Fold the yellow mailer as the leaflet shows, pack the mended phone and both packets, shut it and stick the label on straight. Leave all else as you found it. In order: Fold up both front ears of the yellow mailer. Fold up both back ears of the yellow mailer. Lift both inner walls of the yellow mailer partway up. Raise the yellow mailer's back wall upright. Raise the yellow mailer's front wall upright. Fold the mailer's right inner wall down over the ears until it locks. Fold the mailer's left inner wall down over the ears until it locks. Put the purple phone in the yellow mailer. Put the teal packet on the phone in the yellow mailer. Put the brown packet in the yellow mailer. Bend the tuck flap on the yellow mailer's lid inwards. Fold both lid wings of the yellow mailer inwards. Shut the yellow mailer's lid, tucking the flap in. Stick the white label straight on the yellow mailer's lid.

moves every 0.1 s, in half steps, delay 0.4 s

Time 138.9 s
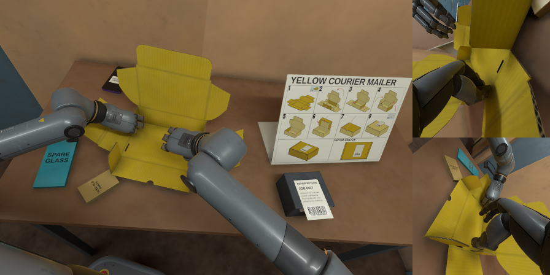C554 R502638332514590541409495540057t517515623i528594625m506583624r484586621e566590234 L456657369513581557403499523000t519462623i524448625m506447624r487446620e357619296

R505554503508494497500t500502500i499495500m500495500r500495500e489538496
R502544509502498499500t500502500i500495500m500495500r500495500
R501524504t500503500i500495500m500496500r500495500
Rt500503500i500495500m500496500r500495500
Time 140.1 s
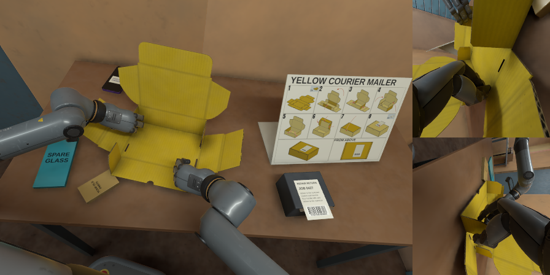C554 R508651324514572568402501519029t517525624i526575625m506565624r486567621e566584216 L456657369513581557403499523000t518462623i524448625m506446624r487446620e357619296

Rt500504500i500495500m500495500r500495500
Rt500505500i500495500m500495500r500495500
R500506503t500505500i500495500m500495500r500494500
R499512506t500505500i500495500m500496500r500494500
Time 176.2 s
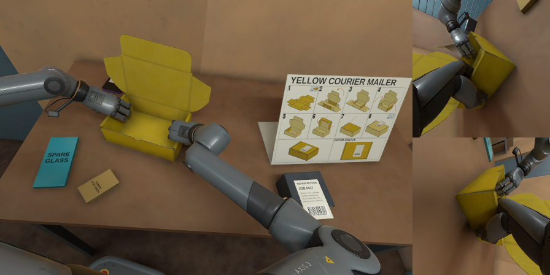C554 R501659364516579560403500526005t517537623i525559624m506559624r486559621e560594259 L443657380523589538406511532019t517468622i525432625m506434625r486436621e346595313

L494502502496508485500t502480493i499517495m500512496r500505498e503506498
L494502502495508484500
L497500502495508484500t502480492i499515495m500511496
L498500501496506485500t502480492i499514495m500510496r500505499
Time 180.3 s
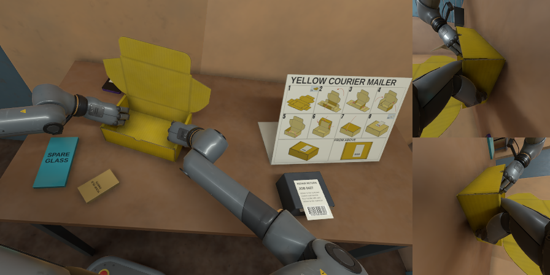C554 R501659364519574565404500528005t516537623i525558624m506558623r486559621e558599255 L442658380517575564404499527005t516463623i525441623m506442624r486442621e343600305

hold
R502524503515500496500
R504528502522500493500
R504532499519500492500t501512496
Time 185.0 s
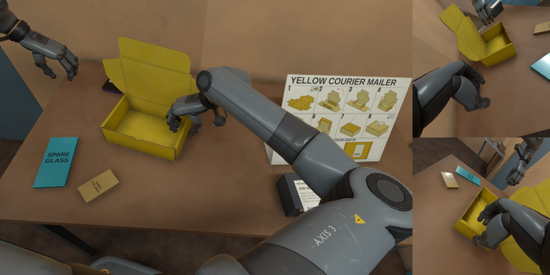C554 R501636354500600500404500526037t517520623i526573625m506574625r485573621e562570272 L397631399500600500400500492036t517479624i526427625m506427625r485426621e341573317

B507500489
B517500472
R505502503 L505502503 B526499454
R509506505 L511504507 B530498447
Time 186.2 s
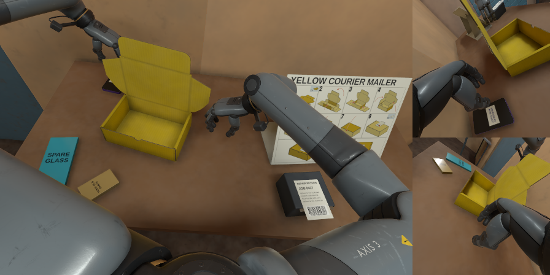C554 R528636355500600499410500543037t517520623i526573625m506574625r485573621e572570263 L433632419499600499400499509036t517479624i526427625m506427625r485426621e364573348

hold
hold
hold
hold
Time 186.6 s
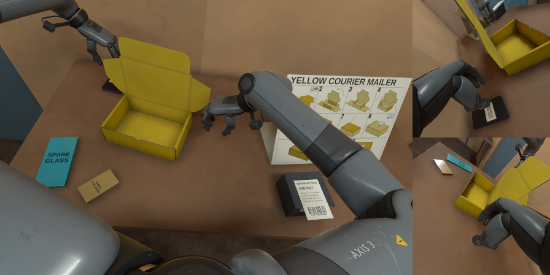C554 R526636356500600500409500542037t517520623i526573625m506574625r485573621e572570265 L430631418500600500400500508036t517479624i526427625m506427625r485426621e363573347

L497514521500496500500t500503500i500497500m500498500r500498500
L491526546500490500500t500508500i501492500m500492500r499492500
L486536563499484499500t500513500i501487500m500487500r499487500
L482542570500482497500t500516500i502484500m500484500r499484500
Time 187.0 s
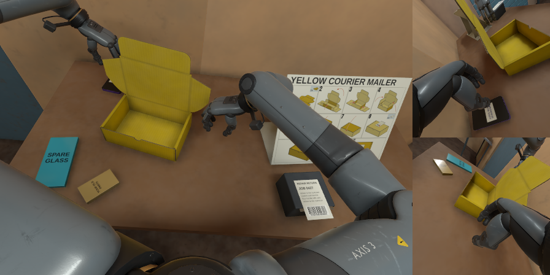C554 R526636355500600500409500542037t517520623i526573625m506574625r485573621e572570264 L430631418500600500400500508036t517479624i526427625m506427625r485426621e363573347

L485554559501484499500t500518500i502483500m500483500r499484500
L492562541501488499500t500518499i501486500m500483499r499484500
L497564521503494500500t500515498i501489499m500485499r499488500
L497558506503498500500i501492498r499492500
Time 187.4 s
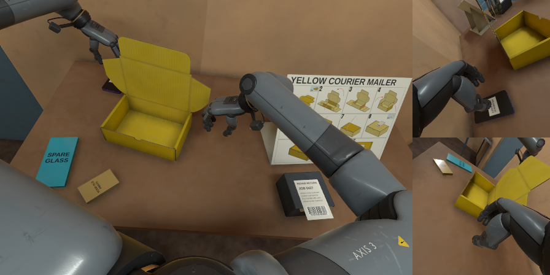C554 R526636355500600500410500543037t517520623i526573625m506574625r485573621e572570264 L428636427500600499400500501051t517487624i527419625m506419625r484419621e370576351

L497534500r500495500
Lm500499500
L500500500
Li500499500
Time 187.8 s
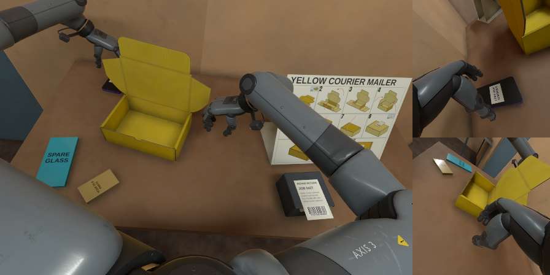C554 R526636355500600500410500543037t517520623i526573625m506574625r485573621e572570264 L427649436502600499400502492095t517509623i529399625m506397624r482398622e382582354

hold
hold
hold
hold
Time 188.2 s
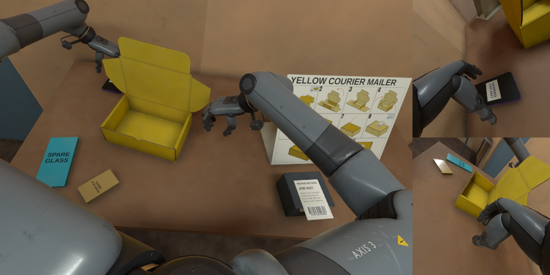C554 R526636355500600500410500543037t517520623i526573625m506574625r485573621e572570264 L426653437502600500400502492096t517513622i529394623m506393624r482393621e383584354

L500498500
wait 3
Lm500501500
Lm500515500r501508501
Li500501500m500547486r503535497
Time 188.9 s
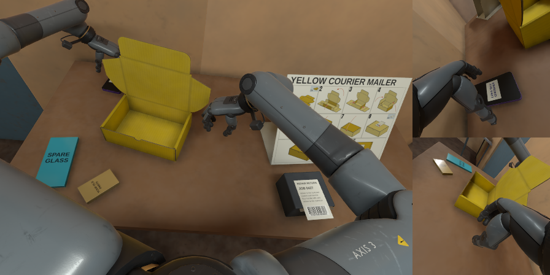C554 R526636355500600500409500543037t517520623i526573625m506574625r485573621e572570264 L426653437502600500400502492096t516513622i529394623m506393624r482393621e383584355

Lm500554467r505561472
Lm500540455r504552452
Lm500517466r501526453
hold
Lr500501491
Lr500500497
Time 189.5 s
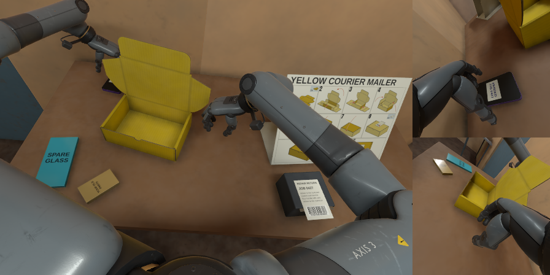C554 R526636355500600500409500543037t517520623i526573625m506574625r485573621e572570264 L426653437502600500400502492080t516513622i529395624m506439609r486434615e383584355

L501508499t500495502i499505502r500500498
L504526496
L505536494
L504532496
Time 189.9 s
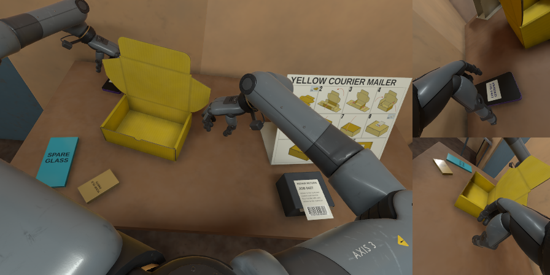C554 R526636355500600500409500543037t517520623i526573625m506574625r485573621e572570264 L426653437502600500400502492071t516513622i529395623m506456575r487460569e383584355

L504526498
L500520500
L500512500
hold
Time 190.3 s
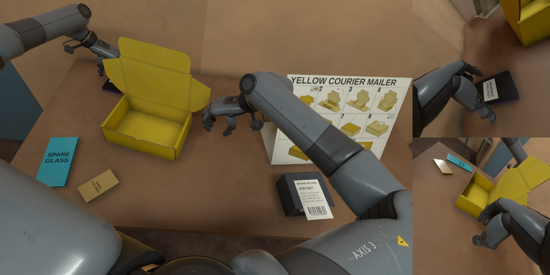C554 R526636355500600500409500543037t517520623i526573625m506574625r485573621e572570264 L427657436502600500400502492065t517509623i529399625m506456575r487460567e385586354

hold
hold
L499502499t500493501i499504500
L499498499
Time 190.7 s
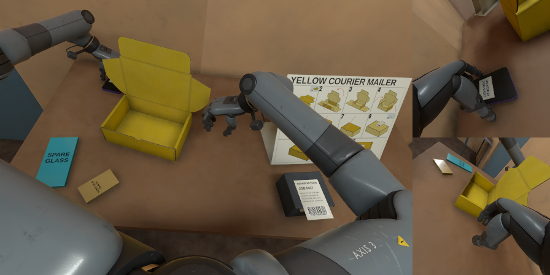C554 R526636355500600500409500543037t517520623i526573625m506574625r485573621e572570264 L428661436502600500400502492064t517508623i528400625m506456575r487460567e388587355

L500498500t500494500
Lt500496500i500497500
Lt500496500i500497500
Lt500494500
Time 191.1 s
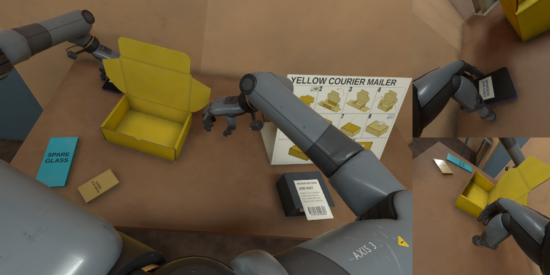C554 R526636355500600500410500543037t517520623i526573625m506574625r485573621e572570264 L427661436501600500400501492061t516507623i528402626m506456575r487460567e388587355

Li500499499
Lt500494500
Lt500493500i500499500
Lt500493500i500499500
Lt500493500
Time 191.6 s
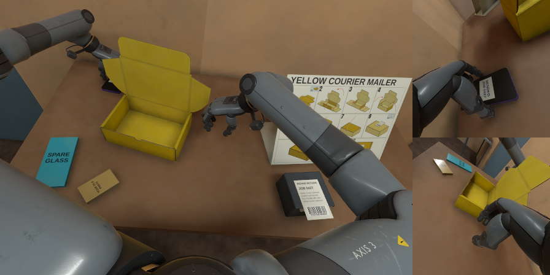C554 R526636355500600500409500543037t517520623i526573625m506574625r485573621e572570264 L428661436502600500400502492057t516502623i528401625m506456575r487460567e388587355

Lt501493500
Lt501493500
Lt501493500
hold
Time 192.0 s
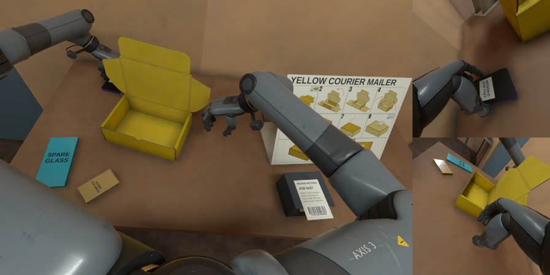C554 R526636355500600500409500543037t517520623i526573625m506574625r485573621e572570264 L427661436502600500400502492053t516497623i529399625m506456575r487460567e388587355

Lt500494500
Li499505501
Lt501487500i499514503m500500497r500500498
L500500500t501479498i498522503r500500497
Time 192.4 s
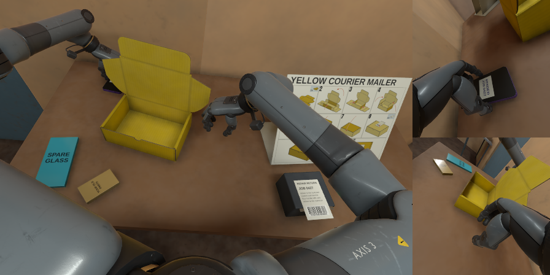C554 R526636355500600500409500543037t517520623i526573625m506574625r485573621e572570264 L427661436502600500400502492047t517492623i529399625m506456575r487460567e388587355

Lt502477497i499522502m500500497r500500497
L500500500m500500497r500500497
L500498500m500500497r500500497
L500494500m500500497r500500497
L500486500m500500497r500500497
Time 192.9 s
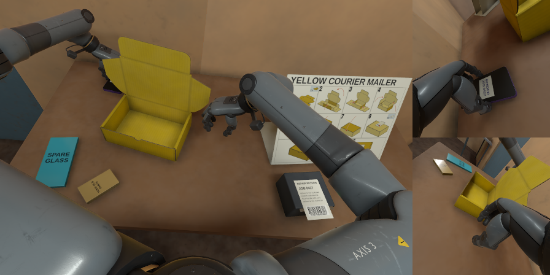C554 R526636355500600500409500543037t517520623i526573625m506574625r485573621e572570264 L428661436502600500400502492044t516489623i528402626m506456573r487460565e388587355

L500476500e482486500
L501466499m500500497r500499497e479482500
L500458500
L500458500t504479497m500500497
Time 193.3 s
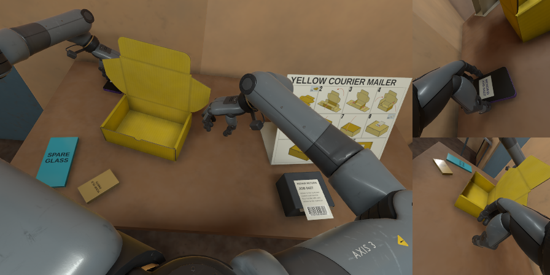C554 R526636355500600500410500543037t517520623i526573625m506574625r485573621e572570264 L428661436502600500400502492043t515488623i528401625m506456569r487460561e387587354

L500462500i498522502m500499498r500499499
L500478500
hold
hold
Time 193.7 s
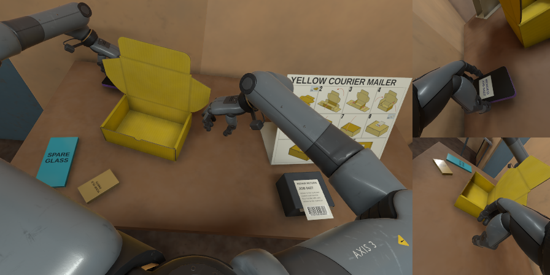C554 R526636355500600500410500543037t517520623i526573625m506574625r485573621e572570264 L428655436502600500400502492043t515488623i528401625m506456566r487459558e383584354

L488498492500484503500
L475500480502468504500
L466500469502458507500
L463500464500450508500
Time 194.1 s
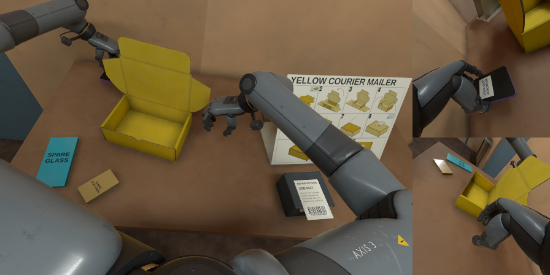C554 R526636355500600500410500543037t517520623i526573625m506574625r485573621e572570264 L427649436502600500400502492043t516488623i528401625m506455564r487458557e381582354

L463500461500446508500e424454459
L465500461499446507500e440450465
L470498459496448507500
L469496456496448507500
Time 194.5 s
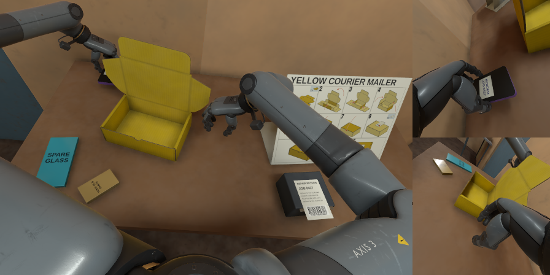C554 R526636356500600500410500543037t517520623i526573625m506574625r485573621e572570264 L424650433499600501403499476043t516488623i528401625m506455564r487458557e367580348

L469494453496446507500
L471492452495446509500
L475488450493446510500
L479484446493446510500
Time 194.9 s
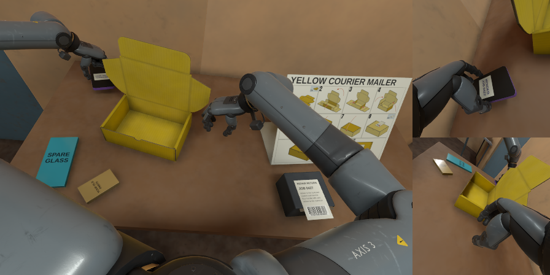C554 R526636355500600500409500542037t517520623i526573625m506574625r485573621e572571264 L414650424490600498424491436043t516488623i528401625m506455564r487458557e353571339

L484476437491446510500
L492466428491448510500
L513458420492454509500
L535456416492462506500
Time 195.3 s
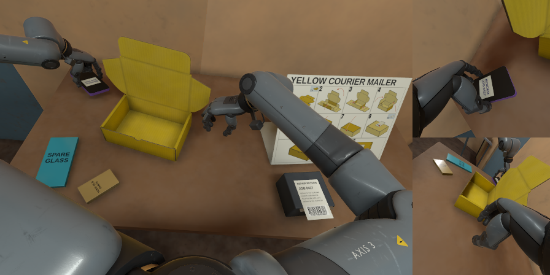C554 R526636355500600500409500543037t517520623i526573625m506574625r485573621e572570264 L407649413485598490457485411043t516488623i528401625m506455564r487458557e347564333

L558460423496474504500
L577470432500484500500
L591480444506494497500
L597486452510500495500
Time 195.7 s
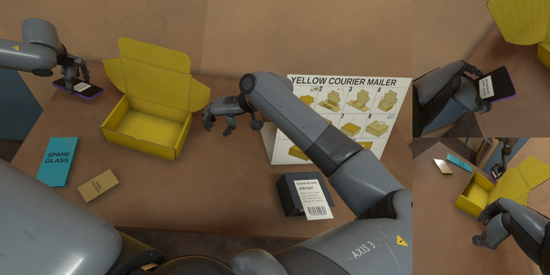C554 R526636355500600500409500543037t517520623i526573625m506574625r485573621e572570264 L406642397484597480495479402043t516488623i528401625m506455564r487458557e345557330

L598490457512504492500
L601492462514508491500e546564539
L603496466514512491500e560564541
L603500469514514491500e566562538
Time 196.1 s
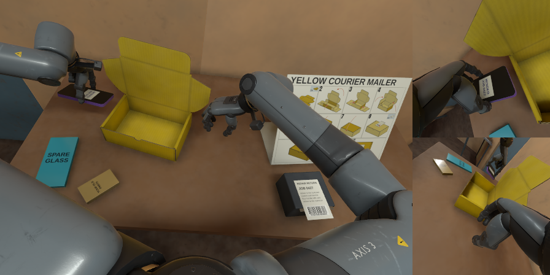C554 R526636355500600500409500543037t517520623i526573625m506574625r485573621e572570264 L422635382486597479508480402043t516488623i528401625m506455564r487458557e347562333

L602504471514516488500
L595514475514516488500
L570548482511512491500
L542580489505506494500
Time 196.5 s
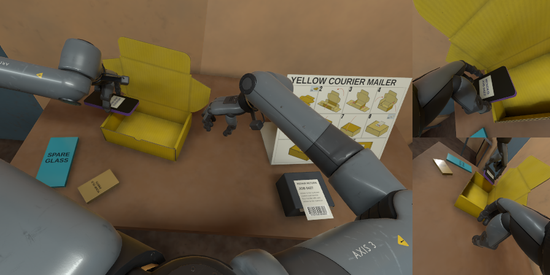C554 R526636355500600500410500543037t517520623i526573625m506574625r485573621e572570264 L444633374492599490502490400043t516488623i528401625m506455564r487458557e358577342

L517594496503504497500e514536488
L501592499e506528487
L497568500e501520490
L496542499
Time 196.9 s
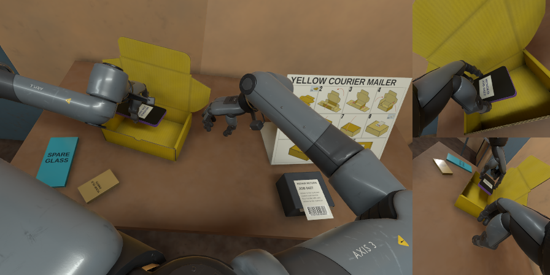C554 R526636355500600500410500543037t517520623i526573625m506574625r485573621e572570264 L463636369498600500491500400043t516488623i528401625m506455564r487458557e371590347

L497524500
L497518500
hold
hold
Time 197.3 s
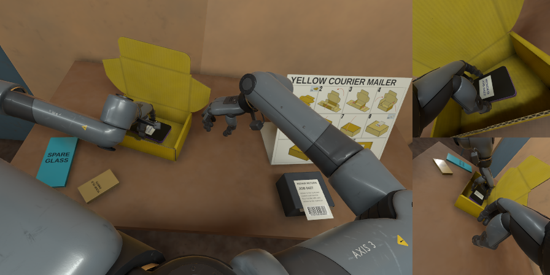C554 R526636355500600500409500543037t517520623i526573625m506574625r485573621e572570264 L467657368500600502489502401043t516488623i528401625m506455564r487458557e374597344

hold
R519492490 L497506500t502489500i499511502
R537482480499500501500 Lt500499500i500500501
R545476474 L499504499t500501500i500499500
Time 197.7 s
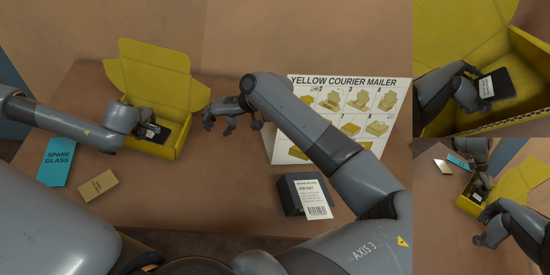C554 R526636355500600500409500543037t517520623i526573625m506574625r485573621e572570264 L467660368500600502489502401043t516488623i528401625m506455564r487458557e374598343

R541476478500500500500 L499496499t500502500i500499500
R525486487 L500474500t500502500i500499500
R508496497 L499446501t500503500i500499500
L499422501t500510500i500497499m500501504r500501504e495470514
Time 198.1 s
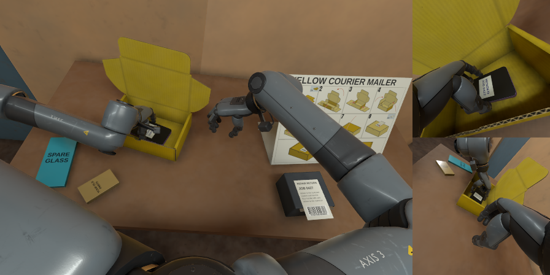C554 R531633352500600499410500543037t517520623i526573625m506574625r485573621e573569261 L467660368500600502489502401045t516489623i529399625m506455564r487458557e374598343

L500410500t500515500m500501507r500502506e497464519
L500416500t501512500i500499500m500501507r500502506e499468516
L501432499t501506500i500501500m500500506r500500505
L501462499i500502501m500500504r500500504
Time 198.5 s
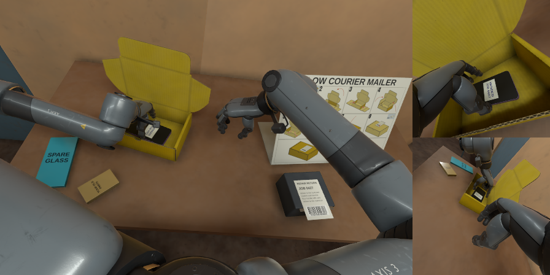C554 R536631350500600500410500543037t517520623i526573625m506574625r485573621e574567257 L467652368500600502489502401049t516492623i529398625m506455564r487458557e373596344

Li500503501
Li500504500
Lm500500501
hold
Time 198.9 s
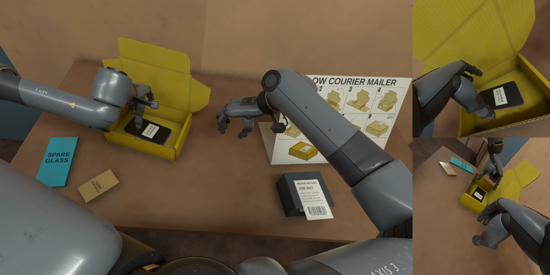C554 R536631350500600500410500543037t517520623i526573625m506574625r485573621e574567257 L467635368500600502489502401062t517506624i529397625m506456573r487460564e372590347

hold
hold
hold
hold
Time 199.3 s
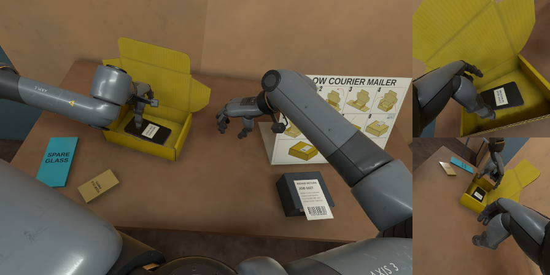C554 R536631350500600499410500543037t517520623i526573625m506574625r485573621e574567257 L467635368500600502489502401060t517506624i528402625m506457574r487460566e373589348

B497500505
B490500520
R496498499 B480499537
R491496497501500499500 L491498497 B473499547
R492494497 B472499543
B476500534
B485500519
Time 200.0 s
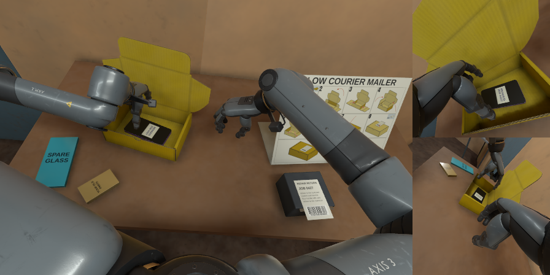C554 R534631351500600499409500541037t517520623i526573625m506574625r485573621e573567259 L465635368500600502490502400060t517506624i528402625m506456575r487460566e369589344

R510506503 L511502504
hold
hold
hold
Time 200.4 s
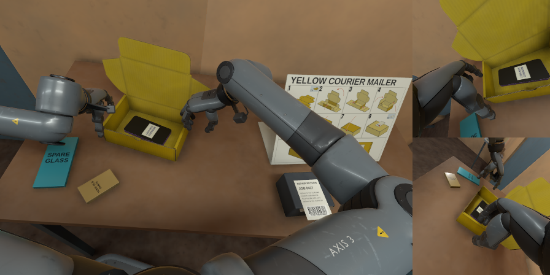C554 R509630352501600500403500525037t517520623i526573625m506574625r485573621e565567268 L438635357500600502507502400060t517506624i528402625m506456575r487460566e350589320

hold
hold
hold
hold
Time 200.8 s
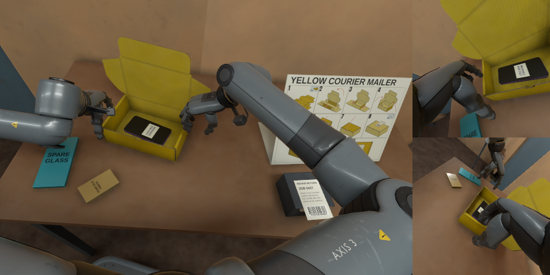C554 R511631351500600500403500526037t517520623i526573625m506574625r485573621e565567267 L440635357499600502507502400060t517506624i528402625m506456575r487460566e350590319

hold
R499498498
L502488499497502500500t500504499i500496500
R500500500 L510462503489508498500t500507498i501493499
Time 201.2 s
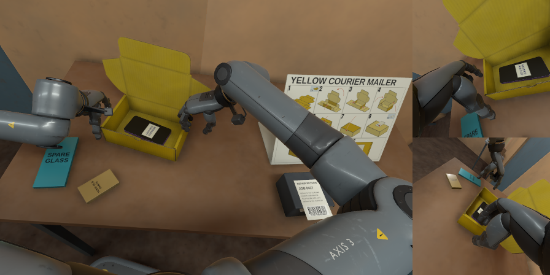C554 R509631351500600500403500525037t517520623i526573625m506574625r485573621e565567267 L439635356499600502508502400060t517506624i528402625m506456575r487460566e350589319

L515436506480516497500
L515414506472526496500
L508406507472534496500
L493418508479544496500
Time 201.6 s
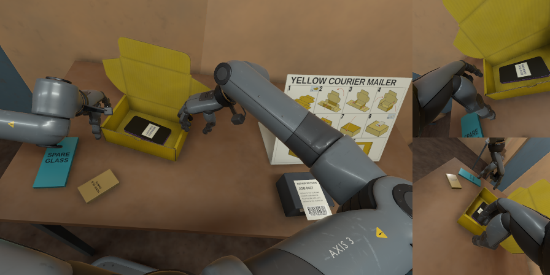C554 R509631351500600500403500525037t517520623i526573625m506574625r485573621e565567267 L439634356500600501507501400062t517507624i528400625m506456575r487460566e350589319

L479438509489550496500
L466462511500550493500
L456482511504550489500e440462450
L448498507508550487500e433460435
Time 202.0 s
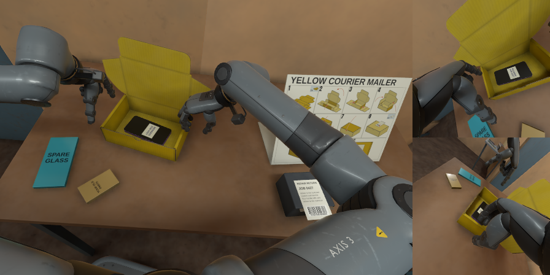C554 R509631351500600500403500525037t517520623i526573625m506574625r485573621e565567267 L442617357500598483489483402070t517513622i529395624m506456575r487460566e350581322

L445512504511550484500e437466427
L443524498512550486500
L443532491512550489500
L443544481510550490500
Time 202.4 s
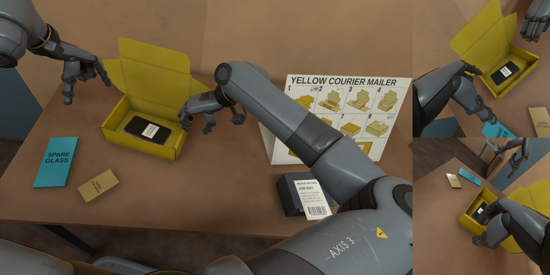C554 R509631351500600500403500525037t517520623i526573625m506574625r485573621e565567267 L435608359498598480452481415071t517513622i529395624m506456575r487460566e340572315

L441556469511548492500
L445566457511544494500
L452572446510540497500
L458574441511534502500e502444476
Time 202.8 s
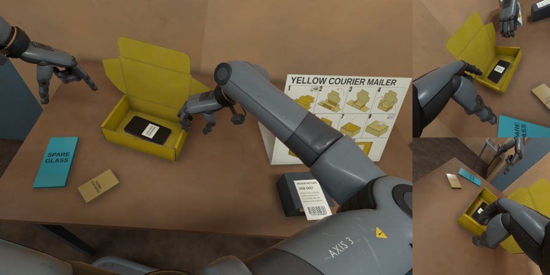C554 R509631351500600500403500525037t517520623i526573625m506574625r485573621e565567267 L422613359502599487421493438071t517513622i529395624m506456575r487460566e328564300

L464580442510528503500
L473586451508522504500
L481586465507514502500
L488578481
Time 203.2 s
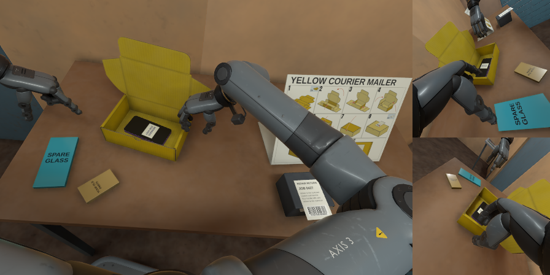C554 R509631351500600500403500525037t517520623i526573625m506574625r485573621e565567267 L411627350504600494405502468071t517513622i529395624m506456575r487460566e324552289

L494558495
L500528500
L503506500
hold
